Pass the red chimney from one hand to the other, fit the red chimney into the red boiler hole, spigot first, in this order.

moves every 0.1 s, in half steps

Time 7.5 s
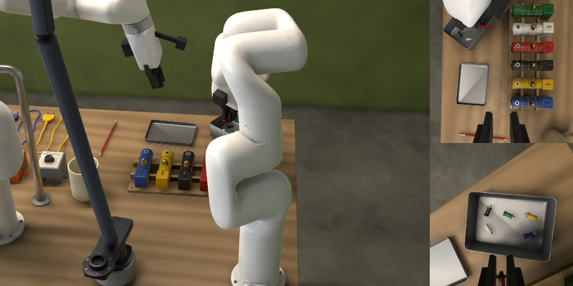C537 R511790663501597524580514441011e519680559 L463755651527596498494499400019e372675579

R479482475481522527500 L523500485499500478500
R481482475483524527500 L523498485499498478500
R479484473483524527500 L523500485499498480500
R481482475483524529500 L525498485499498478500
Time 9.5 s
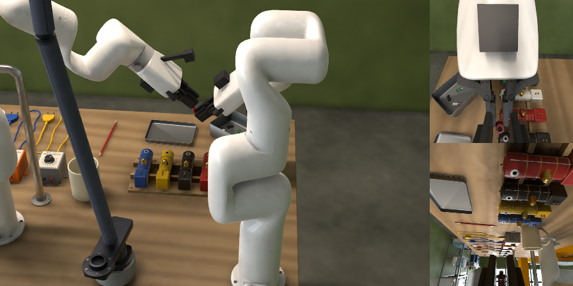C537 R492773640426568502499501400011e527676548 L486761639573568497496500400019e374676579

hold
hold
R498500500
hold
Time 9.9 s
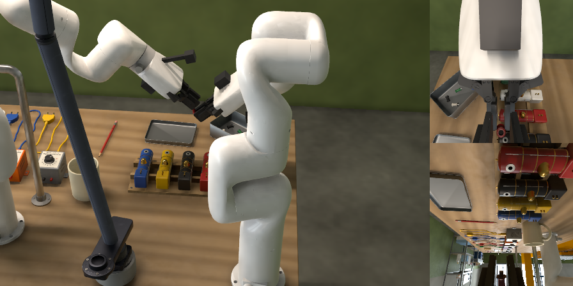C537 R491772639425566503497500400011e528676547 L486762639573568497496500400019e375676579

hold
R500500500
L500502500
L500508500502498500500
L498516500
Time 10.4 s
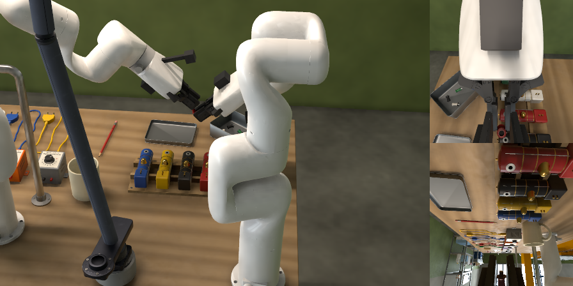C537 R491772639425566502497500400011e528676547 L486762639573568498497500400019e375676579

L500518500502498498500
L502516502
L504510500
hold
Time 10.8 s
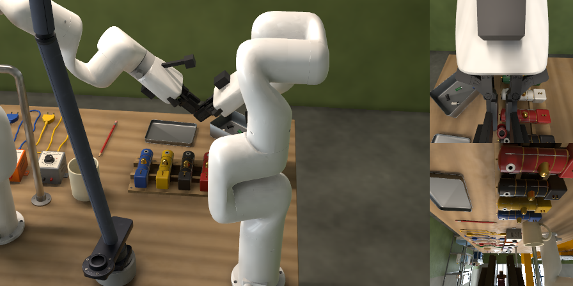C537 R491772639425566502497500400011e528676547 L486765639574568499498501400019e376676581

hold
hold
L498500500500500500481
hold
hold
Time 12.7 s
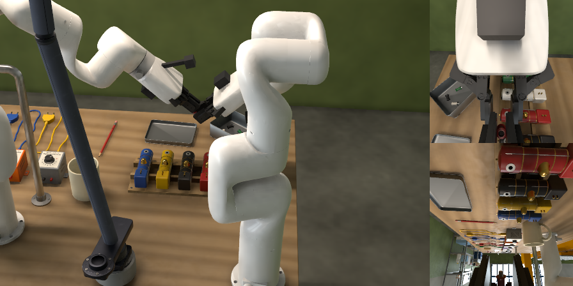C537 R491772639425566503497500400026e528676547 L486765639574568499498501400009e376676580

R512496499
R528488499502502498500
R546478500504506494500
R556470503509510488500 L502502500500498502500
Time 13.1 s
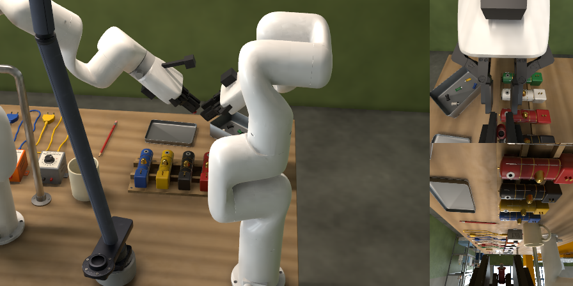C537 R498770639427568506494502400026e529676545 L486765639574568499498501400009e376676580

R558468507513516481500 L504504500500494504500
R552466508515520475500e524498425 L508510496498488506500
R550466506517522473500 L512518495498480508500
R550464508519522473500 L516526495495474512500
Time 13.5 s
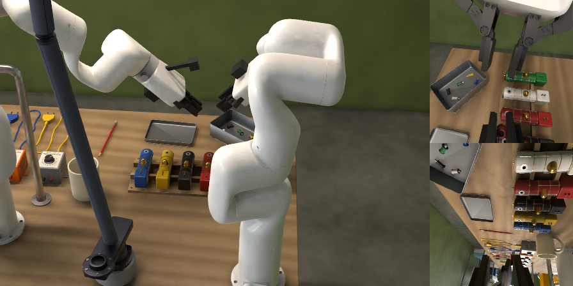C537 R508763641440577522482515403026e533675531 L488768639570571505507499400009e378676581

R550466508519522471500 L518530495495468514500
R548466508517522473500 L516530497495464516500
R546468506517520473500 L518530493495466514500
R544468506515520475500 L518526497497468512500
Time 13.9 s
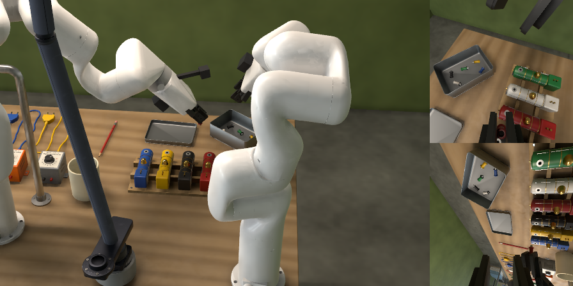C537 R517756642459582539473530409026e534677519 L491774638560578517530498405009e383677583

R542470506515518477500 L516526497497470512500
R540472506515518479500 L518524493496472510500
R540474506515518479500 L518532491493472512500e539510484
R540472506515518479500 L518544491493468512500e551516476
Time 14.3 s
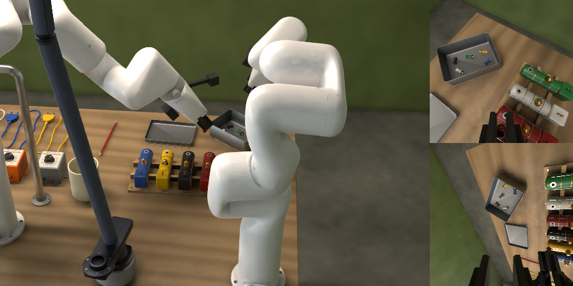C537 R525751643476582552468543416026e531679511 L495780637549583525548498412009e389679583

R534476506511514480500 L514552493497472512500
R522482503509510486500 L508558498500478510500
R512490503504506492500 L508550498498486506500
L506538498
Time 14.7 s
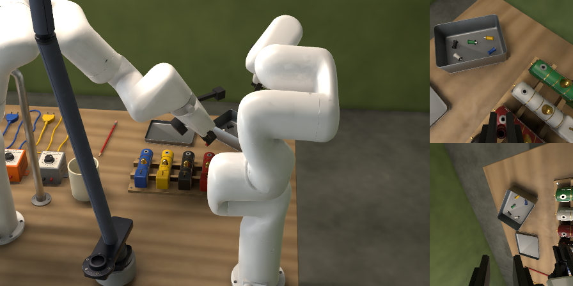C537 R530748644486581557466550420026e527680508 L497790636540586530560500420009e400683579

R502500500 L502522500500496500500
L500510500500498500500
hold
hold
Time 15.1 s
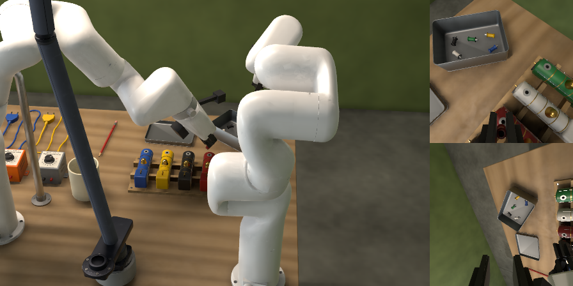C537 R530748644486581557466550420026e527680508 L497792637540586530561500421009e402684578

hold
L504504498
L506508500
L506514498
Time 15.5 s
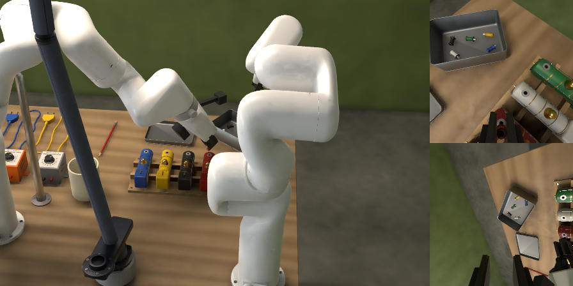C537 R530748644486581557466550420026e527680508 L498793636540587530561500420009e403684579

L504514502
L502512500
L502508500
L500506498
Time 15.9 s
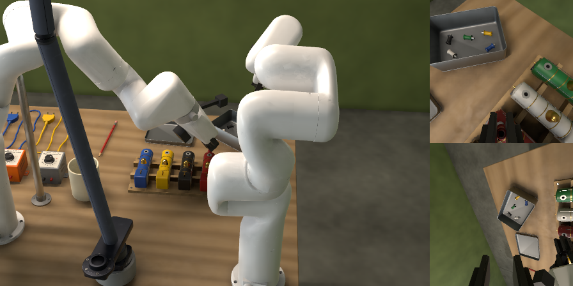C537 R530748644486581557466550420026e527680508 L498795636540586530561500420009e405686579

hold
L500500500
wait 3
L500500502
hold
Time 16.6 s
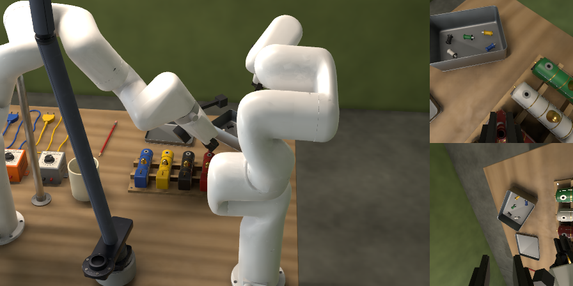C537 R530748644486581557466550420026e527680508 L498795636540586530561500420009e405686579

hold
hold
L500504500
L500506500
L500506500
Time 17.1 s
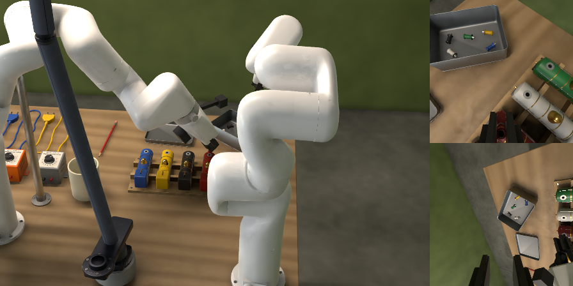C537 R530748644486581557466550420026e527680508 L498796637540587530561500420009e405686579

L500504500
hold
hold
L500502500
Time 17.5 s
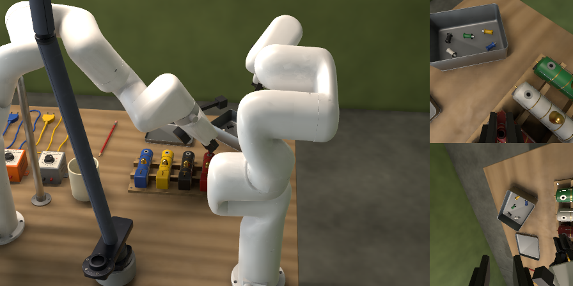C537 R530748644486581557466550420026e527680508 L498797637540586530561500420009e406686580

L502502498
L500502498
hold
L498502500
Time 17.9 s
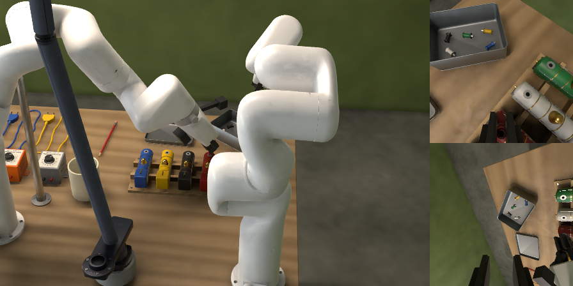C537 R530748644486581557466550420026e527680508 L498797636540586530561500420009e406686579

hold
hold
L500502500
L500504500
L500506500
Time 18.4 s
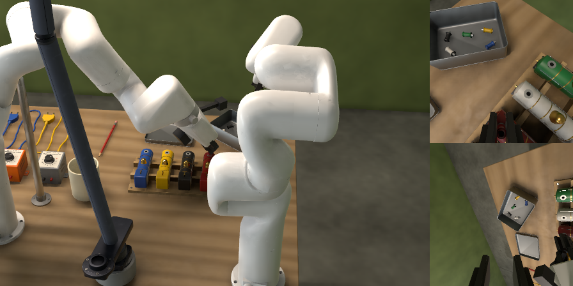C537 R530748644486581557466550420026e527680508 L498798636540586530561500420009e406686580

L500506500
hold
hold
L500502500
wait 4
L500504500
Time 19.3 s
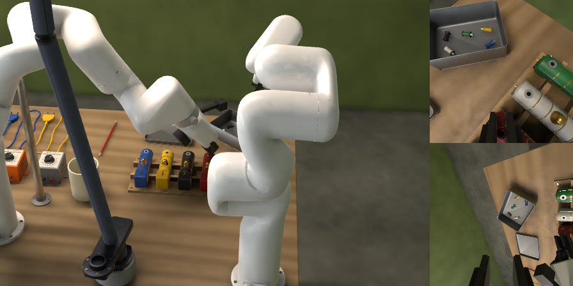C537 R530748644486581557466550420026e527680508 L498798636540586530561500420009e406687580

hold
hold
L500504500500500500520
hold
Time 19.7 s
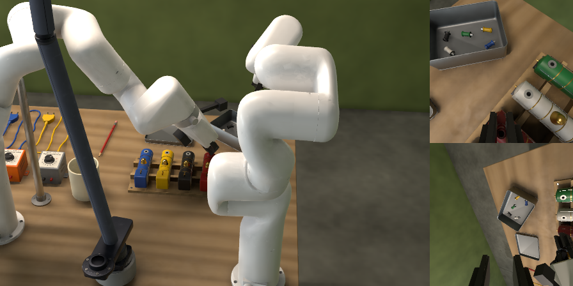C537 R530748644486581557466550420026e527680508 L498798636540586530561500420011e406687580

hold
L500500502
hold
hold
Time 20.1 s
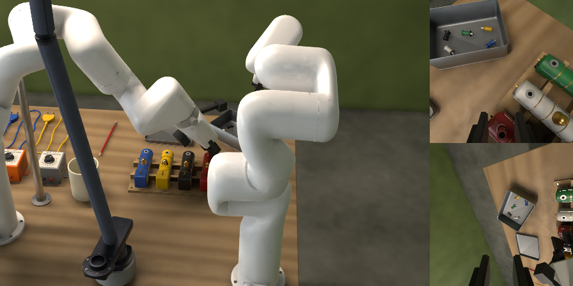C537 R530748644486581557466550420026e527680508 L498799637540586530561500420029e407687580

L500494500
L500488500
L500472498
L496458496
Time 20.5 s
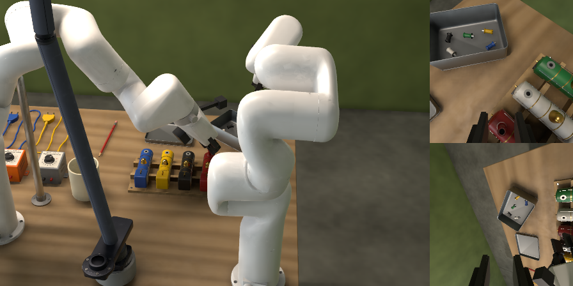C537 R530748644486581557466550420026e527680508 L498795636540586530561500420029e405686579

L492436494
L482424489
L479420485
L479428483
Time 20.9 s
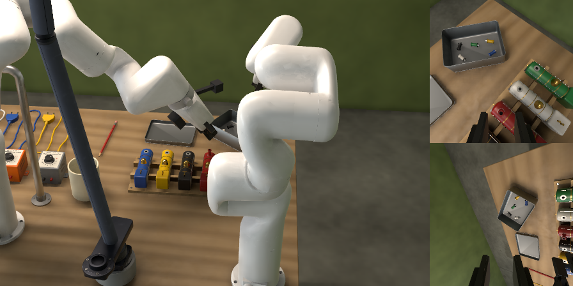C537 R530748644486581557466550420026e527680508 L495781634541586530560500420029e394680577

L481446487
L488464491
L492482496
hold
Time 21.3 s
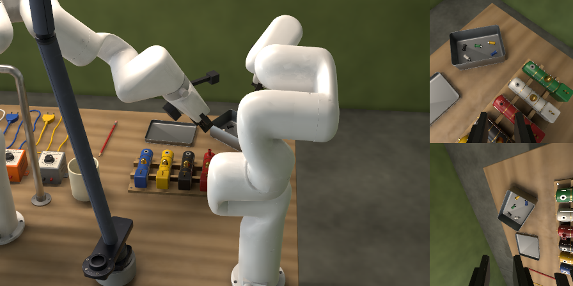C537 R530748644486581557466550420026e527680508 L493775633540586531561500420029e386678578

hold
hold
hold
hold
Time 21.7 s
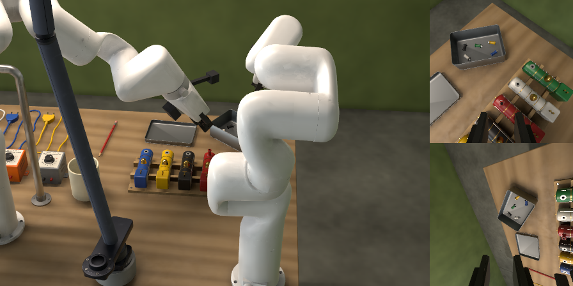C537 R530748644486581557466550420026e527680508 L493775633540586530561500420029e385678578

hold
hold
hold
hold
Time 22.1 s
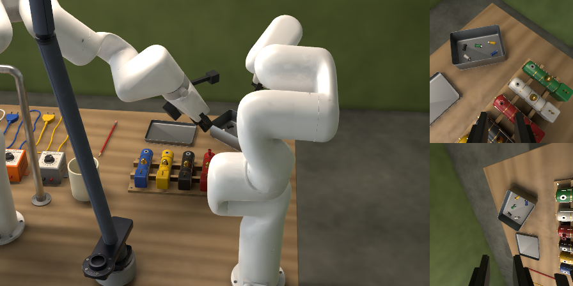C537 R530748644486581557466550420026e527680508 L493775633540586530561500420029e385678578

done
